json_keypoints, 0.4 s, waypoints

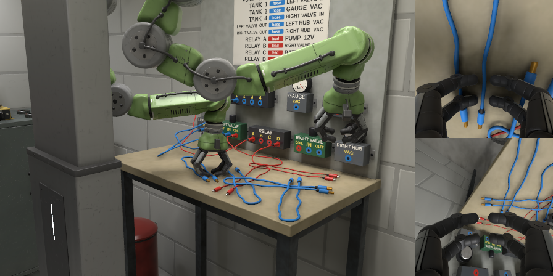R 406 -417 178, 33 24 -91, -58 82 0, 13, tips 18 -15 130, 18 14 130, -18 15 130, -18 -14 130. L 342 -15 -2, -6 3 -100, 90 -43 -7, 16, tips 18 16 130, 18 -16 131, -18 -16 131, -18 16 130. Base. Camera -517 -888 395, 68 70 -21, 72 -70 0
{"right": {"points": [366.5, -445.5, 288.0, 416.1, -430.6, 178.4, 396.8, -403.4, 178.5], "thumb": [18.4, -14.9, 130.2], "index": [18.4, 14.5, 130.2], "middle": [-18.4, 14.6, 130.4], "ring": [-18.4, -14.4, 130.2]}, "left": {"points": [349.7, -18.3, 117.2, 358.2, -22.8, -3.7, 325.8, -7.3, -1.2], "thumb": [18.5, 15.8, 129.7], "index": [18.4, -16.2, 130.6], "middle": [-18.4, -16.4, 130.5], "ring": [-18.4, 16.0, 129.7]}, "base": [0.0, 0.0, 0.000]}

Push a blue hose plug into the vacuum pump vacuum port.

{"right": {"points": [366.9, -445.4, 287.9, 416.4, -430.6, 178.3, 397.0, -403.2, 178.4], "index": [18.4, 15.1, 129.8], "middle": [-18.4, 14.2, 130.8], "ring": [-18.4, -15.1, 129.8]}, "left": {"points": [340.6, -36.1, 114.9, 349.9, -41.0, -6.2, 315.4, -24.6, -3.4], "thumb": [18.5, 18.7, 131.3], "index": [18.4, -15.9, 131.0], "middle": [-18.4, -18.2, 131.0], "ring": [-18.4, 18.5, 131.3]}, "base": [-0.1, 0.0, 0.000]}
